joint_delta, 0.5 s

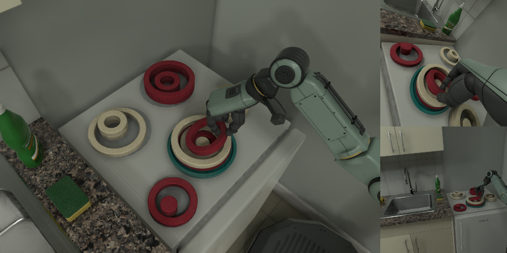R joints 3 2 119 15 -90 -25, 538 48 957, -4 -3 -100, 89 44 -5, 4, tips 19 39 149, 22 69 150, 8 54 76, -13 52 68. Torso joints 740. Base. Camera 358 485 1614, 32 -49 -81, -81 -59 3

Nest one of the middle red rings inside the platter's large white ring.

R521446497547618467496t501508498i501494498m500499500r500499500 B500500500
